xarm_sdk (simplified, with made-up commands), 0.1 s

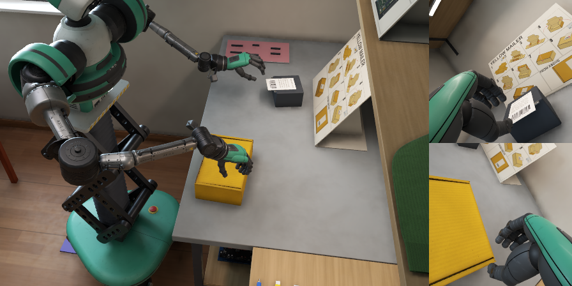R 549 -80 950, 0 1 -100, 58 81 1, 35, tips 15 22 125, 21 72 125, 4 72 126, -12 73 121, -28 75 109. L 455 467 925, 65 32 -69, -63 -27 -72, 30, tips 15 -25 124, 21 -69 126, 4 -69 125, -12 -70 121, -27 -72 109. Base. Camera 868 -988 2000, -28 66 -70, 93 38 -1
right.set_servo_cartesian([548.7, -79.6, 950.2, 179.6, 0.0, 144.3])
right.set_gripper_position(314)
right.move_thumb(14.7, 21.8, 124.7)
right.move_index(20.8, 71.9, 125.2)
right.move_middle(4.0, 72.4, 125.5)
right.move_ring(-12.1, 73.5, 121.4)
right.move_little(-27.5, 75.0, 109.2)
left.set_servo_cartesian([455.2, 467.0, 925.1, -133.7, 1.4, -65.2])
left.set_gripper_position(263)
left.move_thumb(15.1, -24.7, 124.3)
left.move_index(21.4, -69.4, 125.7)
left.move_middle(3.9, -69.4, 125.5)
left.move_ring(-12.1, -70.1, 121.3)
left.move_little(-27.5, -72.0, 109.2)
base.move(0.0, 0.0, 0.0)

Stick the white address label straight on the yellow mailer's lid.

right.set_servo_cartesian([548.7, -79.5, 949.8, 179.7, 0.1, 144.3])
right.set_gripper_position(313)
right.move_thumb(14.8, 21.5, 124.7)
right.move_index(20.8, 72.1, 125.2)
right.move_middle(4.1, 72.1, 125.7)
right.move_ring(-12.2, 73.7, 121.4)
right.move_little(-27.5, 75.3, 109.2)
left.set_servo_cartesian([462.0, 471.3, 889.2, -126.9, 1.4, -65.0])
left.move_thumb(14.5, -24.2, 124.8)
left.move_index(21.4, -69.3, 125.8)
left.move_middle(3.9, -69.8, 125.6)
left.move_ring(-12.1, -70.0, 121.3)
left.move_little(-27.4, -71.8, 109.2)
base.move(-0.1, -0.2, 0.0)
